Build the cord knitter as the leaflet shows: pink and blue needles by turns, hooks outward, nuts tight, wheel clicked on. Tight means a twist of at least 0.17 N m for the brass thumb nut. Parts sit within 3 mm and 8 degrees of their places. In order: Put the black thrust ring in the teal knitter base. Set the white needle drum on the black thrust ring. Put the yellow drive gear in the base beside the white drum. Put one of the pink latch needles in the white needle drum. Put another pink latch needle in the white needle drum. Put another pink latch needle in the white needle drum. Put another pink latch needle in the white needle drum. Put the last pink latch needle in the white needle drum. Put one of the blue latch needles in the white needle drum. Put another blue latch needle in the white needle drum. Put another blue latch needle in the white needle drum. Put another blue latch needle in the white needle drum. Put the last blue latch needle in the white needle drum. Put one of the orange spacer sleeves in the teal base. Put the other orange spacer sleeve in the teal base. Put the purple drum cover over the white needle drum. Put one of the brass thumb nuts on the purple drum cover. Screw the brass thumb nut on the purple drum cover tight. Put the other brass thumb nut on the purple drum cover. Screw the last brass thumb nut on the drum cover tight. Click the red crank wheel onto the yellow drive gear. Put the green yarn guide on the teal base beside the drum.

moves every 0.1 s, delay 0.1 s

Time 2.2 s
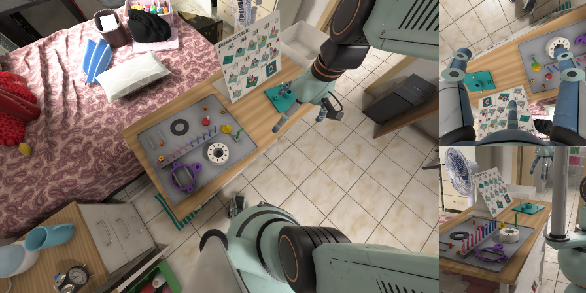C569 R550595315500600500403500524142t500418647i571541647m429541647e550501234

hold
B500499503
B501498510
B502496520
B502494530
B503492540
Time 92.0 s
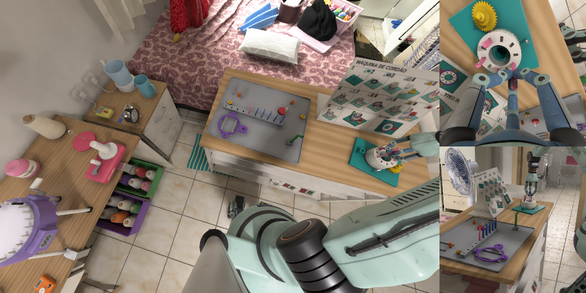C569 R676645300500600502400500490003t500491646i508504646m491505646e609539265

hold
hold
R500506500
R500512500i494499497
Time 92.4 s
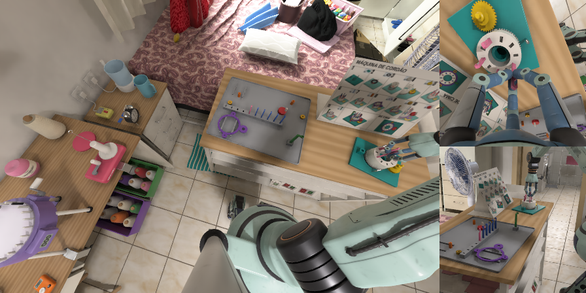C569 R676646300500600502400500490003t500491646i508504646m491505646e609539265

R500518501
R500519501
R500516500i493499497
R500511500i495500498m505499498
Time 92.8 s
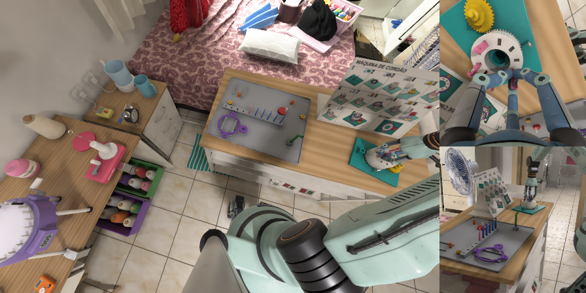C569 R676653300500600502400500490003t500491646i508504646m491505646e611542266

R500505500t500501500i498500499m502500499
Rt500499500i501500500m499501500
Rt500496500i503501500m497502500
Rt500495500i503502500m497502500
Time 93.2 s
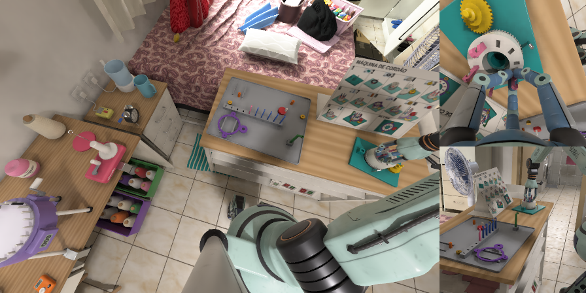C569 R676655300500600502400500490005t500491646i509505646m490506647e612543267

hold
Rt500498500i502502500
Rt500498500i502501500
Ri502501500
Rt500499501
hold
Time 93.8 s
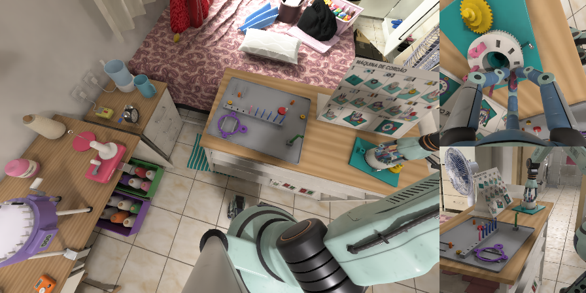C569 R676655300500600502400500490014t500485646i513507646m487508647e612543267

hold
R500493500
R500485500
R500475500
R498470501
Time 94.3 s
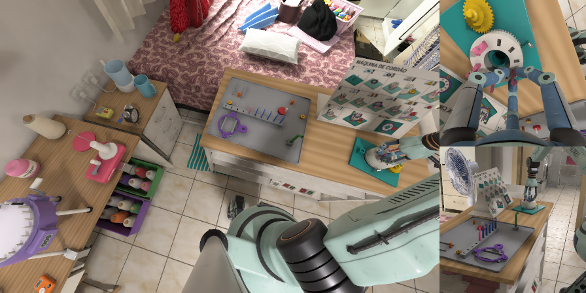C569 R676652300500600502400500490015t500485647i513507646m487508647e611542266

R490472504
R479479509
R464488517
R451496523499499501500t500497500i502502500m497501500
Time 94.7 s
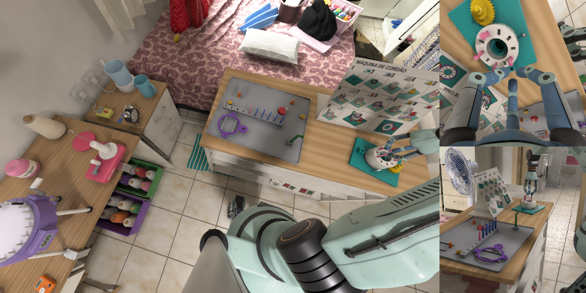C569 R671641302500600502400500490015t500485647i513507646m487508647e605535265

R444500526
R442500528500499500500m498501500
R441500528500499500500
R441501527500499501500
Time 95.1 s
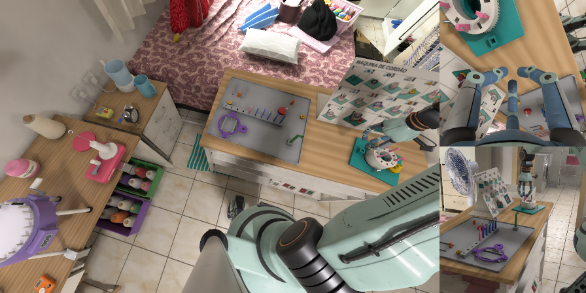C569 R648640313500600501401500489019t500482647i515509646m485508647e592527269

R441501527500498501500
R442500527
R442500527500499501500
R441500528500499501500
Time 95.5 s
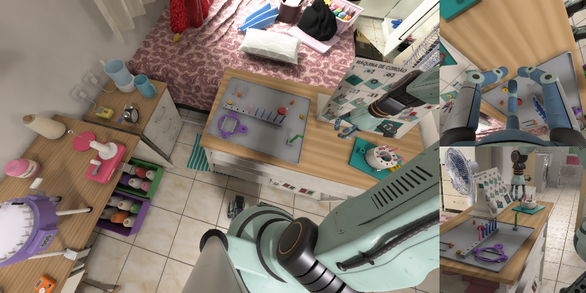C569 R622640324500600501401500487020t500482647i515509646m485509647e579522272

R440501528
R441501527500499501500
R442501527
R441500528500499500500
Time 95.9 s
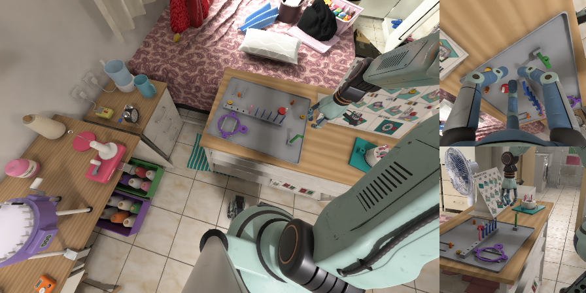C569 R596640336500600501401500486020t500482647i515509646m485509647e568521276

R442500528500498501500
R442501528
R441501528500499501500
R440501528
